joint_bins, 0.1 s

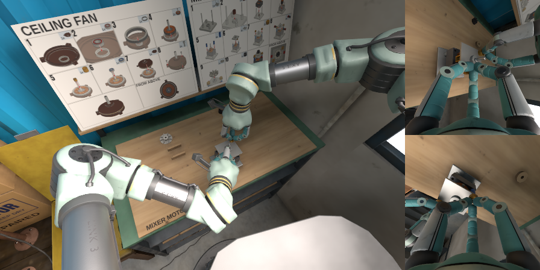R joints 98 13 -115 85 -102 81 -60, 527 -44 144, -1 0 -100, 26 -97 0, 4, tips 0 -10 146, 9 5 147, -9 5 146. L joints 79 23 -122 133 25 -99 -44, 460 2 138, 77 -40 -50, 44 -23 87, 0, tips 0 10 146, 7 -1 146, -6 -1 145. Torso joints 387. Base. Camera 186 146 683, 56 -13 -82, -24 -97 -1

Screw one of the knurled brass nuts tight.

129 127 126 128 130 127 88 6 128 128 128 128 128 128 128 128 128 128 128 128 128 128 128 128 0 128 128 128 128 128 128 128 128 128 128 128 128 128
